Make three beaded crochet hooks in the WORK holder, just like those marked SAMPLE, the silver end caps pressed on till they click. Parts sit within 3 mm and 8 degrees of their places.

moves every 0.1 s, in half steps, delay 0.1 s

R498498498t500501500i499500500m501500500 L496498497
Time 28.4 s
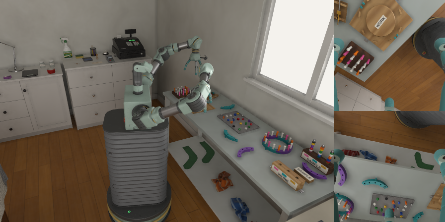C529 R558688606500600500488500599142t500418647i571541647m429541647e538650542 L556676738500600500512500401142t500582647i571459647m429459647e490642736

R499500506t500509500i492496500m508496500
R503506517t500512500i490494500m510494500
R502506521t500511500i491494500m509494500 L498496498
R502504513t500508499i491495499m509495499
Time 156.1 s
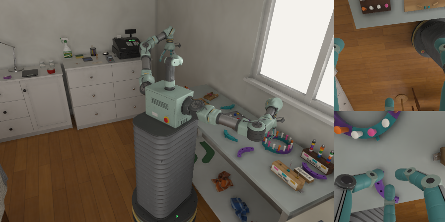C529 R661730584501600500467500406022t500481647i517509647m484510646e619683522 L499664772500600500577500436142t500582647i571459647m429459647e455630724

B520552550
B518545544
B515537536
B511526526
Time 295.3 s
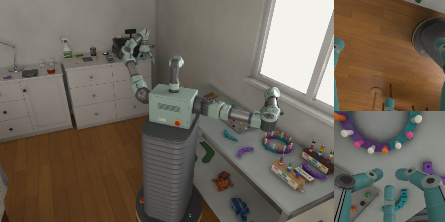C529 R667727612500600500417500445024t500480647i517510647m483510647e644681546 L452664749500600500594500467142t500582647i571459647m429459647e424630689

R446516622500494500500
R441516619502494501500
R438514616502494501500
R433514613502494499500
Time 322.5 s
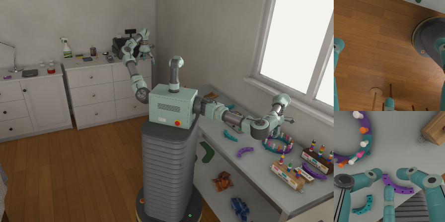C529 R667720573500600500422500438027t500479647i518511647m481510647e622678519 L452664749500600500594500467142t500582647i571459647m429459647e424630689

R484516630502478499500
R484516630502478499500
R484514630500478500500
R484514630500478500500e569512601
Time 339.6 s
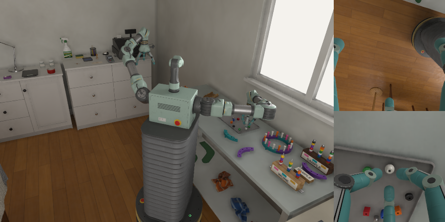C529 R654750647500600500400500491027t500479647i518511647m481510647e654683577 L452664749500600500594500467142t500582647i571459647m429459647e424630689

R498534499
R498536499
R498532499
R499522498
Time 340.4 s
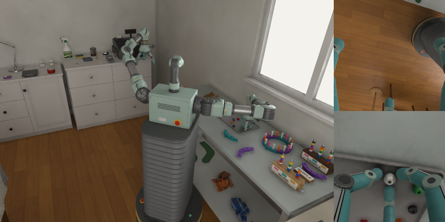C529 R654759647500600500400500491027t500479647i518511647m481510647e654685578 L452664749500600500594500467142t500582647i571459647m429459647e424630689

Rt500505500i496497500m504498500
Ri495497500
Rt500505500i495497500m504498500
Rt500505500i495497500m504498500
Rt500505500i495497500m504498500
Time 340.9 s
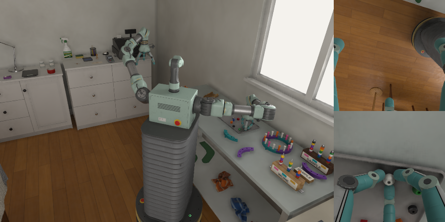C529 R654759647500600500400500491017t500484647i514508647m485508647e654685578 L452664749500600500594500467142t500582647i571459647m429459647e424630689

Rt500501499i497499498m502499499
R498498499t500503497i494497496m505497497
hold
R498496499i496497498m504498498
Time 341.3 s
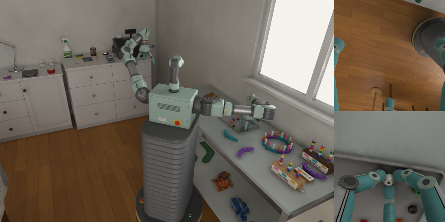C529 R654759647500600500400500491015t500485646i512507647m486508647e654685578 L452664749500600500594500467142t500582647i571459647m429459647e424630689

R498480499t500504499
R499458496
R507430488
R517410472
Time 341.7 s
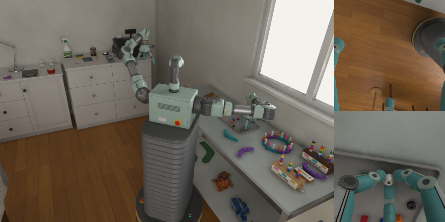C529 R654755647500600500400500491015t500485647i513507647m486508647e654685577 L452664749500600500594500467142t500582647i571459647m429459647e424630689

R534408446500506500500
R548418423500512500500
R560436405498516501500
R566450397498520501500
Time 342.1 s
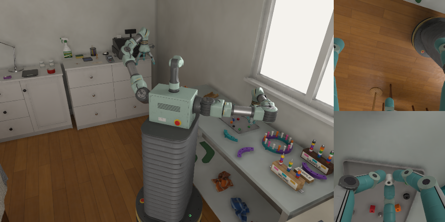C529 R662739635500600500400500497015t500485647i513507647m486508647e652682565 L452664749500600500594500467142t500582647i571459647m429459647e424630689

R569462394500520500500
R569468392500520500500e477514434
R568472391500518500500e474514441
R566474389500518500500e474514445
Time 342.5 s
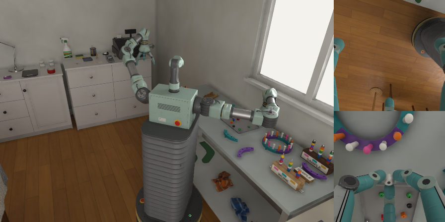C529 R675733616500600501400500509015t500485647i513507647m486508647e647684552 L452664749500600500594500467142t500582647i571459647m429459647e424630689

R558474385500518500500
R551474383498518501500
R544474379498518499500
R539474376498518499500
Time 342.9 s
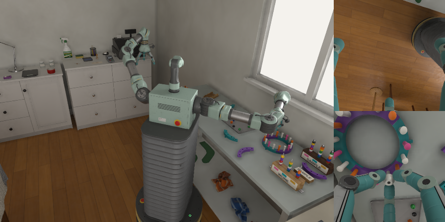C529 R684729598499600501402499518015t500485647i513507647m486508647e643685544 L452664749500600500594500467142t500582647i571459647m429459647e424630689

R529474373499518498500
R523474372500518500500
R514474371500518500500
R508474371500518500500
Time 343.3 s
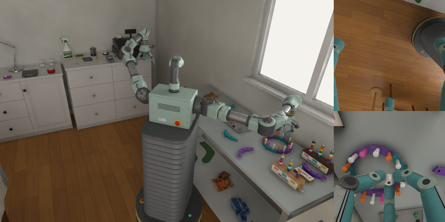C529 R690725576500600501404500529015t500485647i513507647m486508647e637683534 L452664749500600500594500467142t500582647i571459647m429459647e424630689

R501474368499518498500
R495474370498516499500
R491476369498516499500e454480455
R485476371500516500500e455482459
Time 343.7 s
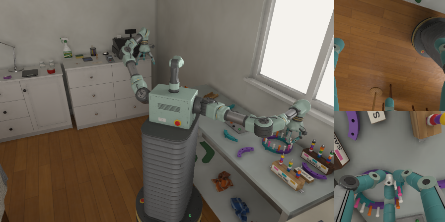C529 R690721553500600500408500539015t500485647i513507647m486508647e629679525 L452664749500600500594500467142t500582647i571459647m429459647e424630689

R483478370500516500500e460484464
R481478370500516500500e464480469
R481480370498518501500e466476475
R481482370500520500500e471480479
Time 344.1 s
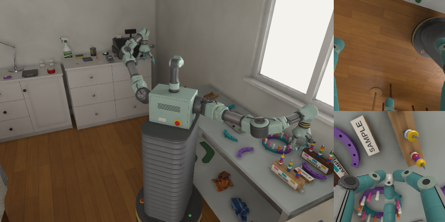C529 R687717527500600500413499549015t500485647i513507647m486508647e620674517 L452664749500600500594500467142t500582647i571459647m429459647e424630689

R482486374500518500500
R483494386500514500500
R485506413
R489514443498504499500
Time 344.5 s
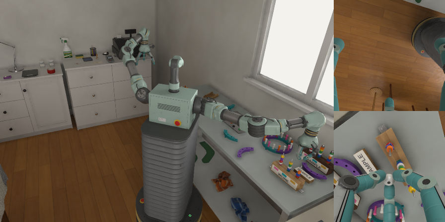C529 R685716509499600501418499557015t500485647i513507647m486508647e617672515 L452664749500600500594500467142t500582647i571459647m429459647e424630689

R494512471
hold
hold
Rt500503499m504497498
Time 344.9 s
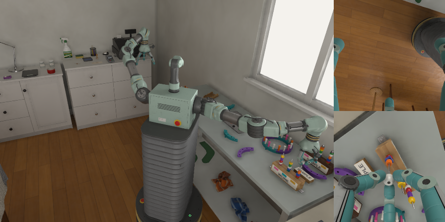C529 R684718504500600500418500558015t500485647i513507647m486508647e616673514 L452664749500600500594500467142t500582647i571459647m429459647e424630690

hold
R498498499
R497506497
R496512495
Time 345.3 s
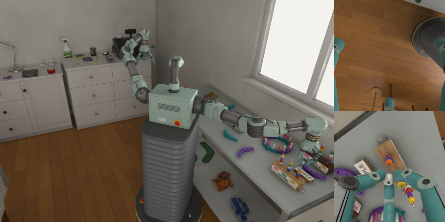C529 R684718504500600500418500558015t500485647i513507647m486508646e616673514 L452664749500600500594500467142t500582647i571459647m429459647e424630690

R497516497
R498516501
R497516503
R497514503
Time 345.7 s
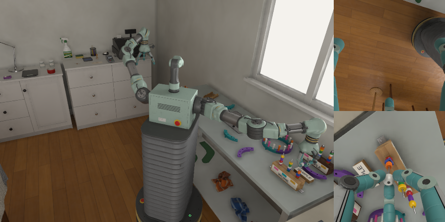C529 R684722504500600500418500557015t500485647i513507647m486508646e616674514 L452664749500600500594500467142t500582647i571459647m429459647e424630689

hold
R498502501
hold
hold
R498514499
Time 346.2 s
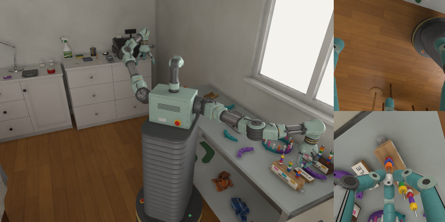C529 R684724504500600500418500558015t500485647i513507647m486508646e615676514 L452664749500600500594500467142t500582647i571459647m429459647e424630689

R497530497
R497538497
R497534497e501532498
R498522499
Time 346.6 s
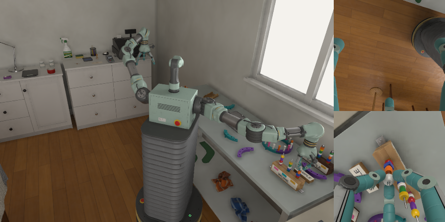C529 R684729504500600500418500558015t500485647i513507647m486508646e615679513 L452664749500600500594500467142t500582647i571459647m429459647e424630689

hold
R498500499
Ri497496498
hold
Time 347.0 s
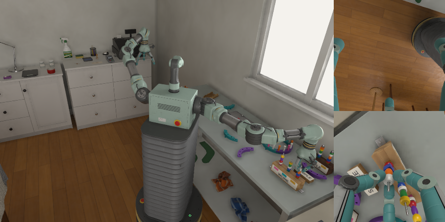C529 R684731504500600500418500558015t500485647i513507647m486508646e615682513 L452664749500600500594500467142t500582647i571459647m429459647e424630689

hold
hold
Rt500502499i498499499m502499499
Rt500501500i500501500m500500501
Rt500498500i501501500m499501500
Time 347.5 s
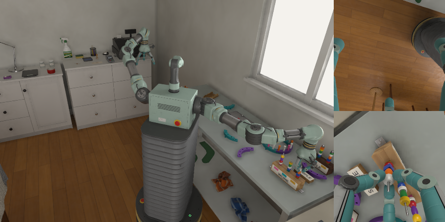C529 R684731504500600500418500558015t500484647i513507647m486508646e615682513 L452664749500600500594500467142t500582647i571459647m429459647e424630689

Rt500497500i503501500m497501500
Rt500496500i504501500m496502500
Rt500495500i505503500m496502500
Rt500497500m498501500
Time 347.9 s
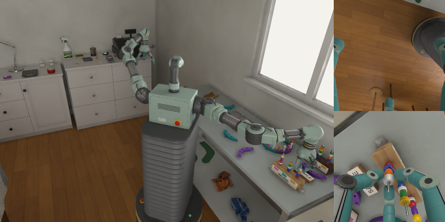C529 R684731504500600500418500558022t500481647i516508647m483510647e615682513 L452664749500600500594500467142t500582647i571459647m429459647e424630689

Ri502502500m499501500
hold
hold
R498488499
R498470499
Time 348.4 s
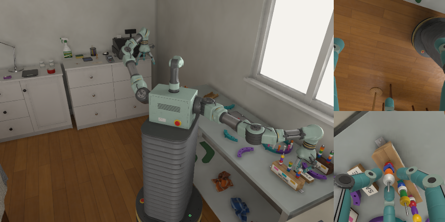C529 R684731504500600500418500558027t500479647i519511647m481511647e615682513 L452664749500600500594500467142t500582647i571459647m429459647e424630689

R498446509
R497424526
R497426555500494500500
R497448590500484500500
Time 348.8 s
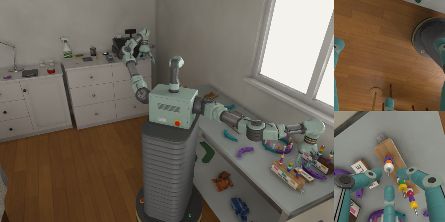C529 R684722506500600500418500558027t500479647i519511647m481511647e615677513 L452664749500600500594500467142t500582647i571459647m429459647e424630689

R497476618500476500500e506500505
R497498632502474499500e515518508
R498508634502474499500e523524514
R497514632502474501500e529522521
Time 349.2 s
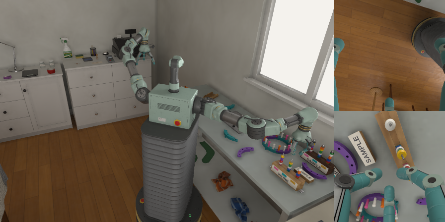C529 R684718530500600500410501544027t500479647i519511647m481511647e617675515 L452664749500600500594500467142t500582647i571459647m429459647e424630690

R497514632501474502500e538522529
R497516632500474500500
R493516633500476500500
R489516632502476499500
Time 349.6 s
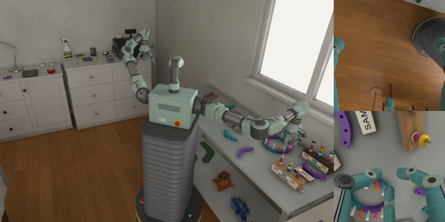C529 R684721551500600499405500531027t500479647i519511647m481511647e622678519 L452664749500600500594500467142t500582647i571459647m429459647e424630689

R484516630502476499500e549522546
R477516630502474499500e550524550
R471516629502474499500
R465518629500474500500
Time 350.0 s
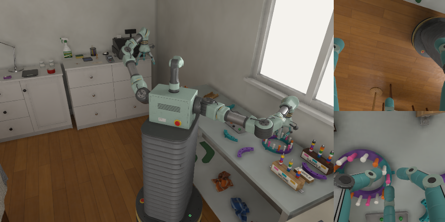C529 R681725574500600500401500516027t500479647i519511647m481511647e630682526 L452664749500600500594500467142t500582647i571459647m429459647e424630689

R460518626500474500500
R453518624502474499500
R446516620502474501500
R439516618502474501500e541508569
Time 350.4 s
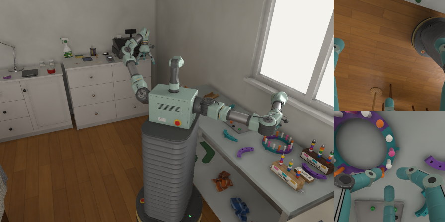C529 R674728597500600500400500500027t500479647i519511647m481511647e638684536 L452664749500600500594500467142t500582647i571459647m429459647e424630689

R434516615500476500500e540506574
R429518613500474500500
R423516608500474500500
R420516605502474501500
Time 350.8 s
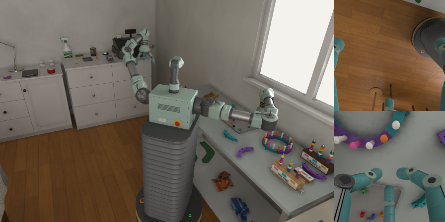C529 R661732620500600499402500483027t500479647i519511647m481511647e647684552 L452664749500600500594500467142t500582647i571459647m429459647e425630689

R416518604502476501500
R415520602502474501500e529486600
R415524602500472500500e525486607
R417530599500468500500e520488613
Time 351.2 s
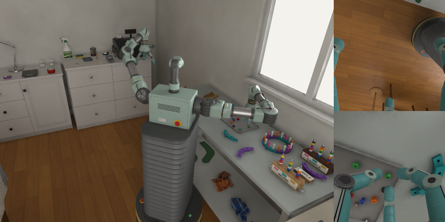C529 R648736636500600500405500469027t500479647i519511647m481511647e651683564 L452664749500600500594500467142t500582647i571459647m429459647e424630689

R423542593502470499500e514496613
R430554583502480499500e509504604
R448558563502490501500
R466554539
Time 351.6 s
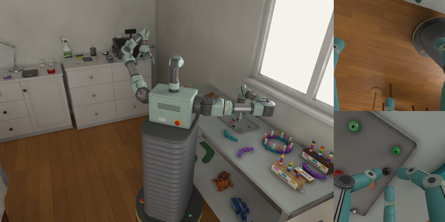C529 R635744653501600500411500455027t500479647i519511647m481511647e654682583 L452664749500600500594500467142t500582647i571459647m429459647e424630689

R484538517
hold
R498504499
hold
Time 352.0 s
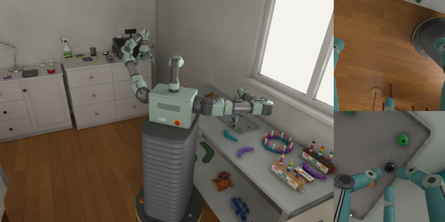C529 R632750657500600500411500454027t500479647i519511647m481511647e655684590 L452664749500600500594500467142t500582647i571459647m429459647e424629689

R499498498
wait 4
R501496498
hold
hold
R499498498
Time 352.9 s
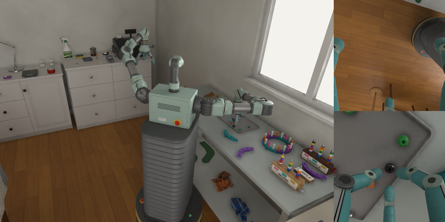C529 R633750656500600500411500454027t500479647i519511647m481511647e655684589 L452664749500600500594500467142t500582647i571459647m429459647e424630689

hold
R498500499t500499500
R497510497499500498500
R499520496
R499532496
R499536498
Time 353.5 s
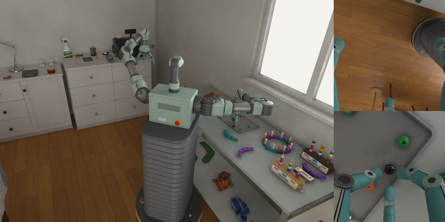C529 R633752656500600500411500454028t500478647i519511647m481511647e655684590 L452664749500600500594500467142t500582647i571459647m429459647e424630689

R499534498
R499524498
R499512498500500500500
R498504499
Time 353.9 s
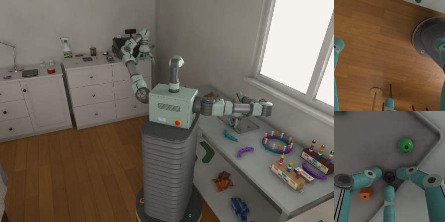C529 R633759656500600500411500454028t500478647i519511647m481511647e654687590 L452664749500600500594500467142t500582647i571459647m429459647e424630689

hold
Ri500501500m499501500
hold
Rt500505500i496498500m504498500
Rt500506500i495498500
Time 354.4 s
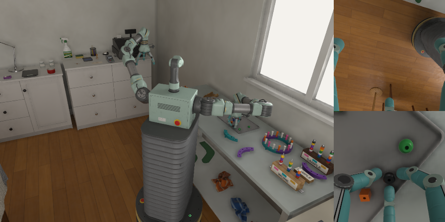C529 R633759656500600500411500454028t500478647i519511647m481511646e654687591 L452664749500600500594500467142t500582647i571459647m429459647e424630689

hold
Rt500506500i495498500m504497500
Rt500505500i496497500m504498500
Rt500501500i500499500m502499500
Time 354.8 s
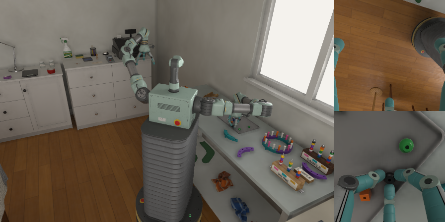C529 R633759656501600500411500454017t500484647i514509647m485508647e654687591 L452664749500600500594500467142t500582647i571459647m429459647e424630689

Rt500503498i496497498m504497498
Ri495497497
R499498498t500504498m504498498
R499484498i496498498
R501464496
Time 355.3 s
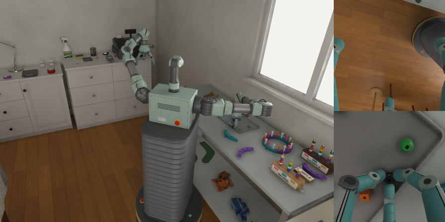C529 R633759656500600500411500454016t500485647i514508647m486508647e654687591 L452664749500600500594500467142t500582647i571459647m429459647e424630689

R507432490
R518410476
R537406454
R554414434
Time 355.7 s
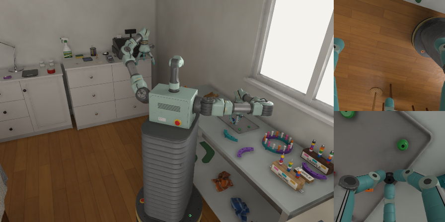C529 R634750655500600500411500454016t500485647i514508647m486508647e655684588 L452664749500600500594500467142t500582647i571459647m429459647e424629689

R570432417
R576446409500502500500
R581458406
R580466404
